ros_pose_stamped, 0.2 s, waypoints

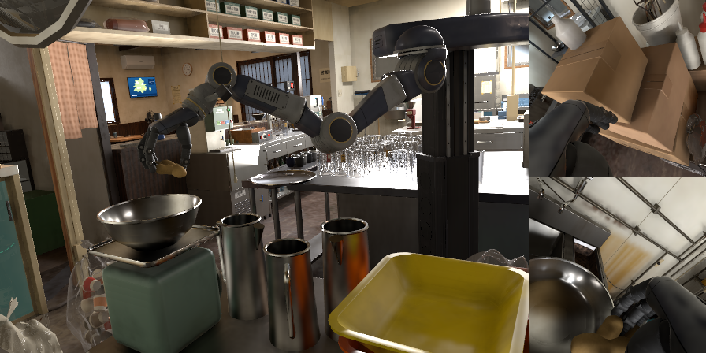R 194 -887 350, 7 -22 -97, 29 -93 23, 40, tips 15 10 124, 21 74 125, 3 58 127, -13 79 121, -28 60 109. L 487 -83 465, 0 0 -100, -100 0 0, 96, tips 15 12 123, 21 -106 124, 4 -106 125, -13 -107 122, -28 -104 102. Camera 1106 -821 482, -97 16 -19, 18 98 -9
right_pose: {position: {x: 0.1936, y: -0.8869, z: 0.3496}, orientation: {x: 0.982, y: 0.148, z: 0.018, w: 0.113}}
right_gripper: {position: 0.0402}
right_thumb: {thumb_x: 0.0152, thumb_y: 0.0104, thumb_z: 0.1243}
right_index: {index_x: 0.0213, index_y: 0.0737, index_z: 0.1253}
right_middle: {middle_x: 0.0034, middle_y: 0.0575, middle_z: 0.1269}
right_ring: {ring_x: -0.0128, ring_y: 0.0794, ring_z: 0.1214}
right_little: {little_x: -0.0279, little_y: 0.0599, little_z: 0.1093}
left_pose: {position: {x: 0.4872, y: -0.0830, z: 0.4654}, orientation: {x: 0.708, y: -0.706, z: -0.002, w: 0.000}}
left_gripper: {position: 0.0960}
left_thumb: {thumb_x: 0.0150, thumb_y: 0.0120, thumb_z: 0.1231}
left_index: {index_x: 0.0211, index_y: -0.1056, index_z: 0.1242}
left_middle: {middle_x: 0.0040, middle_y: -0.1062, middle_z: 0.1253}
left_ring: {ring_x: -0.0126, ring_y: -0.1069, ring_z: 0.1215}
left_little: {little_x: -0.0282, little_y: -0.1043, little_z: 0.1022}

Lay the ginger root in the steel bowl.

right_pose: {position: {x: 0.2417, y: -0.9127, z: 0.3474}, orientation: {x: 0.982, y: 0.139, z: 0.019, w: 0.129}}
right_gripper: {position: 0.0256}
right_thumb: {thumb_x: 0.0154, thumb_y: 0.0249, thumb_z: 0.1231}
right_index: {index_x: 0.0212, index_y: 0.0670, index_z: 0.1242}
right_middle: {middle_x: 0.0038, middle_y: 0.0495, middle_z: 0.1230}
right_ring: {ring_x: -0.0128, ring_y: 0.0789, ring_z: 0.1214}
right_little: {little_x: -0.0278, little_y: 0.0598, little_z: 0.1093}
left_pose: {position: {x: 0.4873, y: -0.0830, z: 0.4654}, orientation: {x: 0.708, y: -0.706, z: -0.001, w: 0.000}}
